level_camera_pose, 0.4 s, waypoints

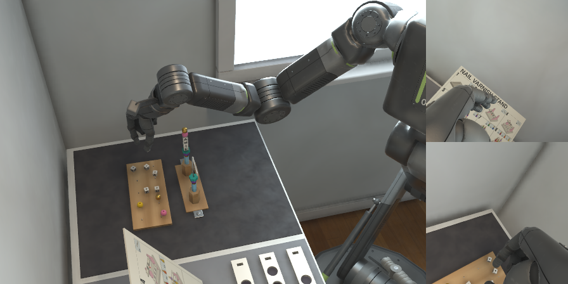R -179 899 894, -4 98 -20, -72 11 68, 11, tips 15 28 125, 15 65 125, 6 43 74, -10 40 66, -22 39 60. L 225 702 392, -64 18 75, 76 -1 65, 96, tips 15 12 123, 21 -106 124, 4 -106 125, -13 -107 122, -28 -104 102. Base. Camera 1088, 0 71 71, 100 0 0
R455725474496598480428511568011t500500500i500500500m500500500r500500500l500500500 L556675348436518575576499565096t500500500i500500500m500500500r500500500l500500500 B500500500

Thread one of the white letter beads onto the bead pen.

R455733472500600498461502592011m499500500 L556675348436517575576499565096
